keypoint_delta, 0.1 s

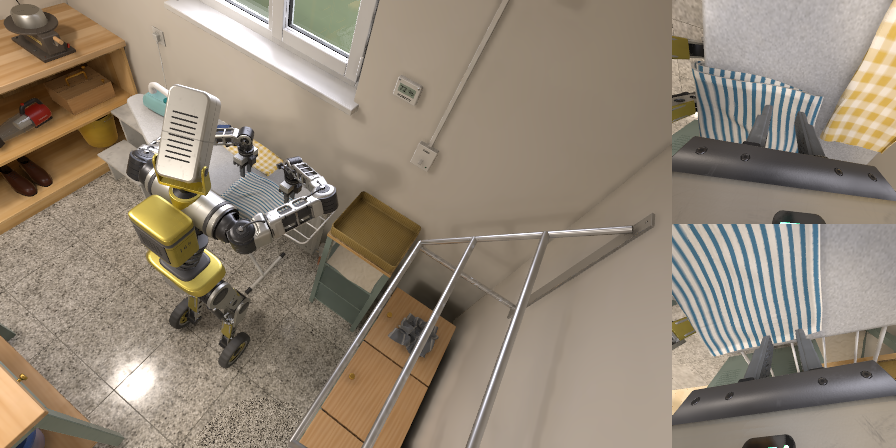R 15 1252 1019, -2 100 -3, 56 4 83, 33. L -194 1252 1146, -2 100 -4, 52 4 85, 33. Base. Camera 2195, 14 80 58, 98 -18 0

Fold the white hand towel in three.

R518511528498500497498501497 L515511526498500498499499497 B500500500
